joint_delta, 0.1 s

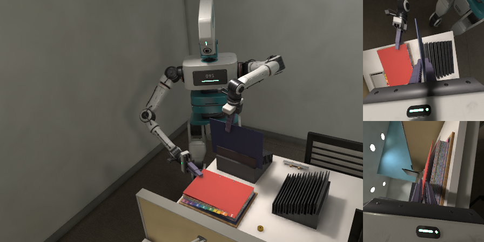R joints 37 36 -82 78 76 32 64, 587 -65 815, 80 60 -2, 2 -6 -100, 9. L joints 116 23 -111 76 -52 86 -76, 494 98 1051, -15 -15 -98, -84 54 4, 11. Torso joints 369. Base. Camera 1846 84 1891, -86 -14 -50, -11 99 -11

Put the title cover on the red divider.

R501500499499498502503506 L499500500501499498500489 B500500500
